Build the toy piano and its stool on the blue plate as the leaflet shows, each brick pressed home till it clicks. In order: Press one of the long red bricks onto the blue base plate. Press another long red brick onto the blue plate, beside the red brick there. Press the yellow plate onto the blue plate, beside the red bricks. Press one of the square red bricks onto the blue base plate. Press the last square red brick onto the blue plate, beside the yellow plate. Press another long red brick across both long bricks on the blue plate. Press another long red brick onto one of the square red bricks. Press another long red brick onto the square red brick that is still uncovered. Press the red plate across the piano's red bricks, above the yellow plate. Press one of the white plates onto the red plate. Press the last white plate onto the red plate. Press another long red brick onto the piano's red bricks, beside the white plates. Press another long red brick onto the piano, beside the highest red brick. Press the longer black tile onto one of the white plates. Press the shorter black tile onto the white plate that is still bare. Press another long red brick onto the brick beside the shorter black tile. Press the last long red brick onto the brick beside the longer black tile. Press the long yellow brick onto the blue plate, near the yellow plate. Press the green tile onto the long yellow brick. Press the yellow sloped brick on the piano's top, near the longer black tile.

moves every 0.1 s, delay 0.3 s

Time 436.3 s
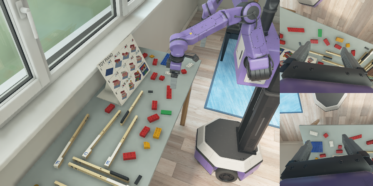C541 R601690592500600500478500402094e652620657 L545686487500600500478500402094e621607512

hold
L501501501
L502507503500501497500
L505516507500503493500e491502493
L509527511500505488500e484503486
L513537516500507484500e478505480
L518545521500510480500e472509475
L521549525500513478500e467513470
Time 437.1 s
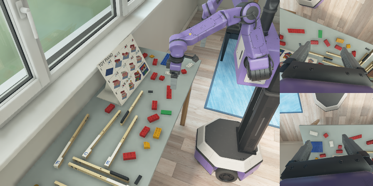C541 R601690592500600500478500402094e652620657 L546689489505600500476501403094e619607510

L523550529500515478500e463518465
L523549531500517479500e460523460
L520544532501517482500e460528456
L514538531502517487500e461534452
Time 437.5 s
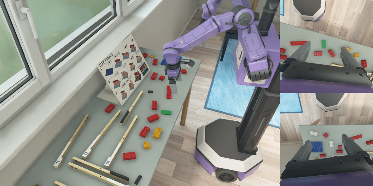C541 R601690592500600500478500402094e652621657 L552704496527596497465507406094e608611501

L506531530503516492500e465539449
L496523526504513498500e470544446
L484516521505508505500e476547445
L473509513506503510500e484547445
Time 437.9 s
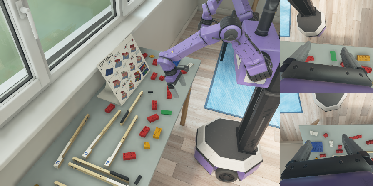C541 R601690592500600500478500402094e652620657 L559719506545589490450516415094e595622486

L463502503506497515500e491547446
L456497491505491517500e498547447
L452493478504486519500e504544450
L451490466502482519500e510540454
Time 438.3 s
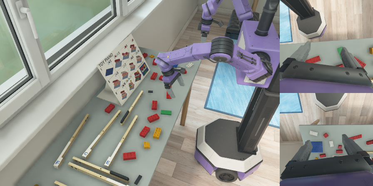C541 R601690592500600500478500402094e652620657 L553725513540591491441518421094e588638468

L454488456500479519500e514535459
L459487451499479517500e516531464
L466488450498480515500e516525470
L473490454498483512500e514519477
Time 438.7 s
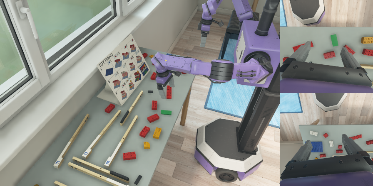C541 R601690592500600500478500402094e652620657 L537723506521598500452510413094e590652452

L481492463498486509500e512513483
L488494474498490506500e508509489
Le505504494
L498499495
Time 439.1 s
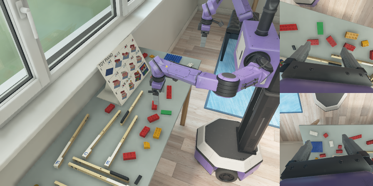C541 R601690592500600500478500402094e652621657 L526719490504600501472502404094e594659443

hold
hold
R494505503500496500460 L500503501500507500460
R486511508500491500460 L499506501500516500460
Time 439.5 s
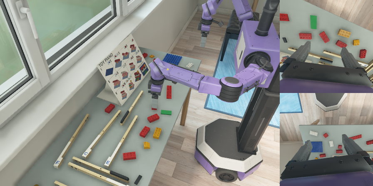C541 R601690592500600500478500402094e652620657 L523718485500600500478500402094e595660442

R472522516500482500460 L498513502500531500460
R459532523500475500481e473529512 L497520502500545500481
R448540529500468500500e467537513 L497525503500556500500
R443545532500465500500e466542511 L497527503500561500500
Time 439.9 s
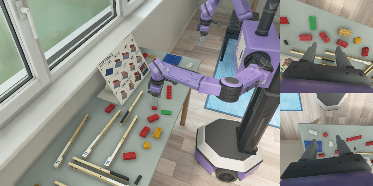C541 R597693594500600500487500401049e649623658 L523719485500600500463500407049e595661442

R441547533500463501500e467543508 L497527503500564500500
R441547534500462501500e469543504 L497527502500564501500
R440547534500462501500e469543500 L497527502500565500500
R440547534500462501500e470543496 L497527502500565500500
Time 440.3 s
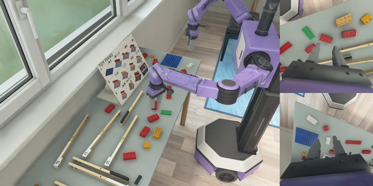C541 R579707604501600500525499403039e638636662 L522728486500600500413500451039e594666443

R440547533500462501500e470544492 L497527503500565500500
R440547534500462501500e470545487 L497527503500564500500
R440547534500462502500 L498526502500561500500
R440547533500463502500 L498523502500556501500
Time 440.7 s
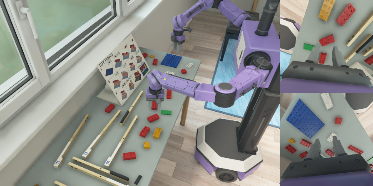C541 R559722616501600499564499424039e627650661 L521737487500600500403500524039e592671444

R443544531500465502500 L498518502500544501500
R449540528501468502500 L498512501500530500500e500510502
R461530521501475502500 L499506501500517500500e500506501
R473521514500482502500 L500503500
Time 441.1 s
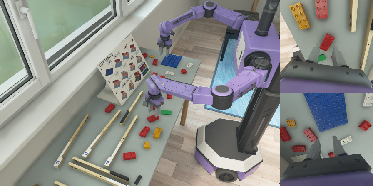C541 R539738627501600499591499458039e616665654 L520745487500600500438500579039e591675445

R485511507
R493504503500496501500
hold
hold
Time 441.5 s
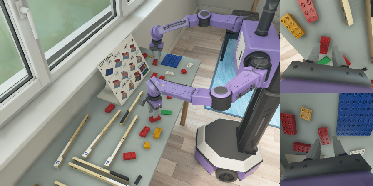C541 R529747634501600499598499480039e610674644 L520747488500600500451500587039e591676446

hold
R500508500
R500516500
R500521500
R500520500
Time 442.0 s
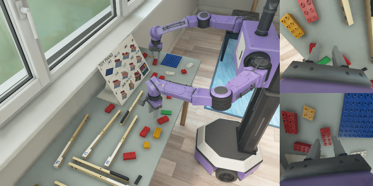C541 R528747634500600500598500481039e610675643 L520747488500600500450500587039e591676446

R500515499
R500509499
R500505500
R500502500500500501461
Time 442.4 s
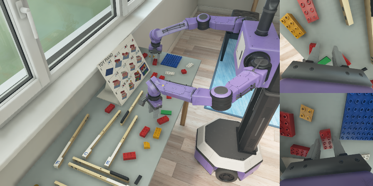C541 R528754634500600500598500481039e609678641 L520747488500600500450500587039e591676446

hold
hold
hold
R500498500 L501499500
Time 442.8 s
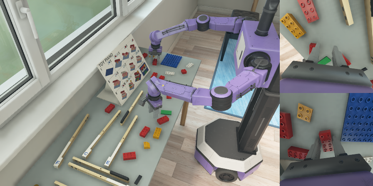C541 R528755634500600500598500481031e609679641 L520747488500600500450500587039e591676446

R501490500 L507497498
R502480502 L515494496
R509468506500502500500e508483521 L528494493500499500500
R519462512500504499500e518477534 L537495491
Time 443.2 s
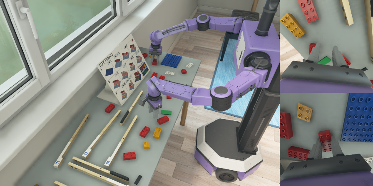C541 R528755634499600500598501481030e609678642 L520747488500600500450500587039e591676445

R536468524500508499500e530476549 L535501491
R551481534500511499500e543478558 L526505494
R559496540500513499500e550486558 L514506497
R558507539499512499500
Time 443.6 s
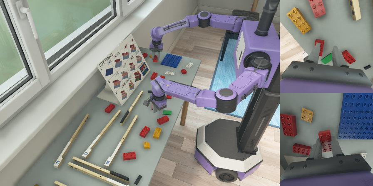C541 R532745636499600500598501479030e615671651 L529745485499600500450500586039e599675437

R546518530499510499500
R531525520
R517524510500504499500
R507518504
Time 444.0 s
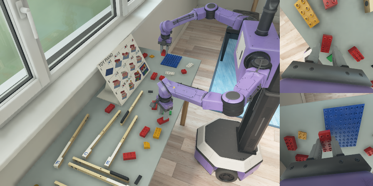C541 R550743648499600500594501465030e631668669 L534747484500600500450500586039e601675436

R503511502
R501507501
hold
hold
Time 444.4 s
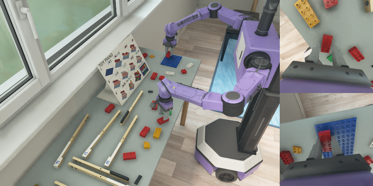C541 R556750652500600500592500461030e634669671 L534747484500600500450500586039e601675436

hold
hold
R500500499
R500501498
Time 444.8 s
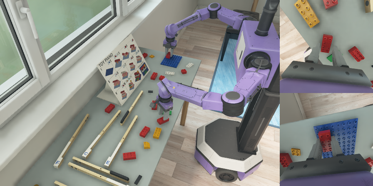C541 R556752652500600500592500461030e633670671 L534747484500600500450500586039e601675436

R500502498
R500503499
R500503500
R500504500
R500506500
R500510500
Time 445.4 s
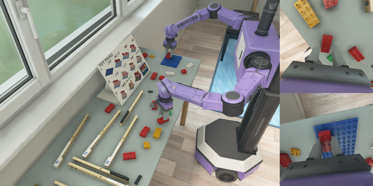C541 R556752651500600500592500461030e633670670 L534747484500600500450500586039e601675436

R500514500
R501518500
R501519500
hold
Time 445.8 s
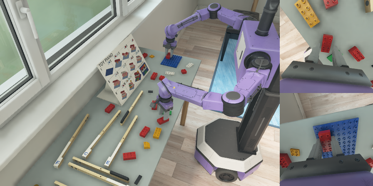C541 R556753652500600500592500461030e633670670 L534747484500600500450500586039e601675436

hold
hold
R501508500e502504502
R501500500500499500500e504501503
R501497500e504500503
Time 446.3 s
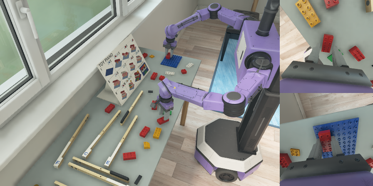C541 R556753652499600500592501461030e633670670 L535747483499600500450500586039e601675436

hold
R501498500
hold
R500502500
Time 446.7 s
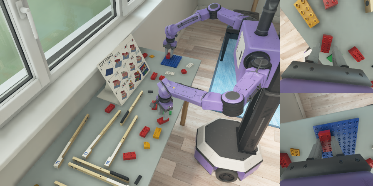C541 R556753652500600500592500462030e634671671 L534747484500600500450500586039e601675436

R500504500
R500506500
R500508500
R500510500
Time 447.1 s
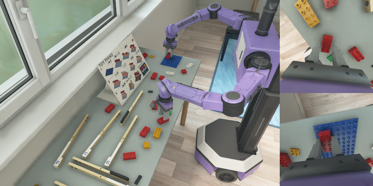C541 R556753651500600500592500462030e634671671 L534747484500600500450500586039e601675436

R500513500
R500516500
R500519500
hold
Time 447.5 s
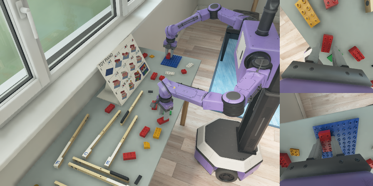C541 R556753651499600500592501462030e633671671 L534747484500600500450500586039e601675436

hold
hold
R501508500 L498510501
R501501500 L498518501
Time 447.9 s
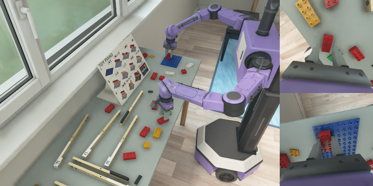C541 R556754651499600500592501462031e633671670 L535747484499600500450500586039e601675436

R501499500 L499523501
L500521501
L500514500501499500500
R500499500 L500509500
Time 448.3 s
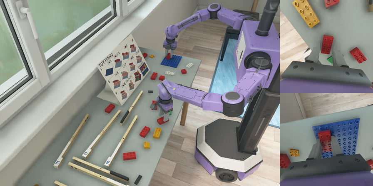C541 R556754651499600500592501462030e633671671 L534750484500600500450500586039e600676436

L500505500
R500500500500500500510 L501503500500500500461
R500500500500500500508
hold
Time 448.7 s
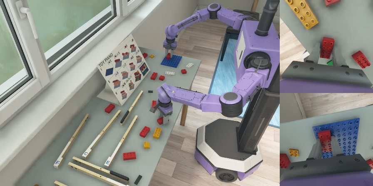C541 R556754651499600500592501462030e633670671 L534755484500600500449500586039e600677437

L500500500
R500499500 L500498500
R500493500 L500491500
R500486500 L500482502
R501473500e505492503 L503468507e504495497
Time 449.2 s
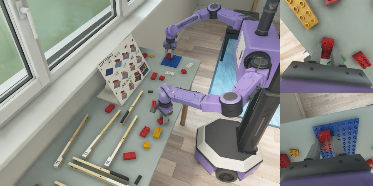C541 R556754651499600500592501462038e633670671 L534756484500600500449500586030e600677436

R501465500 L507458516
R501466500 L514458533
R500474500 L519465548
R500486501 L523476557
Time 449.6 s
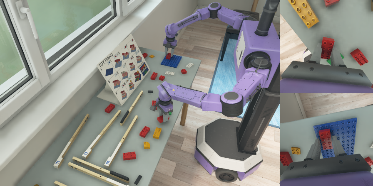C541 R556748651499600500592501462038e635668672 L535749485500600501449500586030e601675436

L523485557
R500499500 L518495544
L513503529
L506506514e495504506
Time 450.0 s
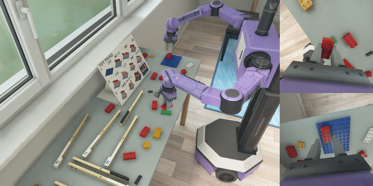C541 R557740652499600500592501462038e636665672 L541737500500600500449500586030e597672439

Le499505501
hold
hold
hold
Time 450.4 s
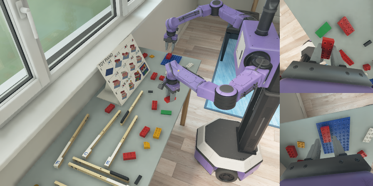C541 R556740652499600500592501462038e636665672 L546738510500600500449500586030e594672442

B501500499
B508500494
L500500500 B522500485
B538499474
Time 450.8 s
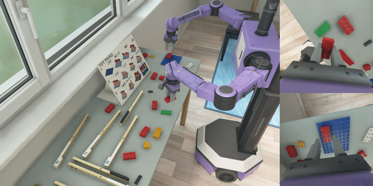C541 R556740652499600500592501462038e636665672 L545738510500600500449500586030e594673442

B549499466
R497503503 L496502503 B555498462
B556498462
B552498465
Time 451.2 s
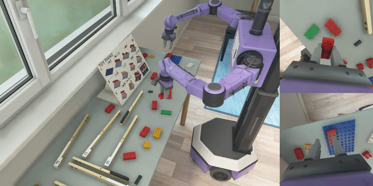C541 R550739663499600500590501456038e631665678 L530738523500600501455499589030e573673452

B542499473
B529499481
R501498498 L503499498 B513500491
hold
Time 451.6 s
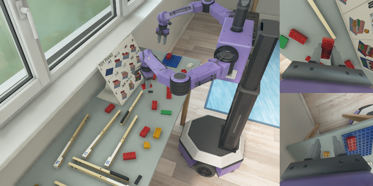C541 R541740682500600500585500447038e624665688 L506738545501600500464500593030e543672469

hold
L501499498
hold
R499502501
